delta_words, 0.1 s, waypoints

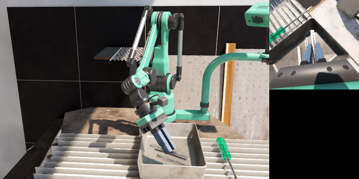R 81 344 622, 51 78 -36, -58 0 -81, 8. Camera 1378, 0 30 95, 100 1 0

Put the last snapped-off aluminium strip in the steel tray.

R right 12 down 27 near 4 cw 2 close 8
